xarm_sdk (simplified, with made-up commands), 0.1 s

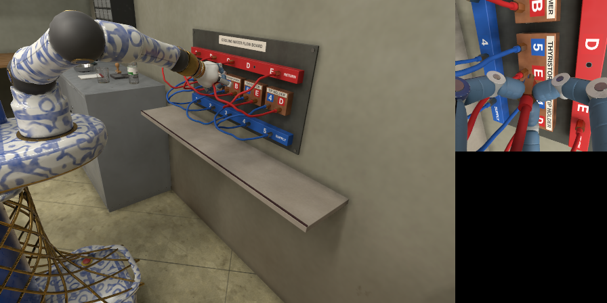R 643 -130 1076, 89 16 -42, 44 -52 73, 11, tips 0 -16 131, 9 5 131, -12 6 131. Base. Camera 12 -936 1314, 56 69 -46, 79 -61 4
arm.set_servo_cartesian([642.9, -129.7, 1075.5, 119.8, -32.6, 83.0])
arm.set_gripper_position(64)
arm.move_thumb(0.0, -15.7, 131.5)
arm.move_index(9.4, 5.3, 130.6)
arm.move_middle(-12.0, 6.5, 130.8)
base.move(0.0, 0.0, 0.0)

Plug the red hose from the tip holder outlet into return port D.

arm.set_servo_cartesian([667.5, -131.1, 1092.9, 116.2, -40.2, 80.2])
arm.set_gripper_position(0)
arm.move_thumb(0.0, -3.3, 122.5)
arm.move_index(-3.1, -2.7, 120.1)
arm.move_middle(2.2, -5.2, 117.8)
base.move(-0.1, 0.0, 0.0)
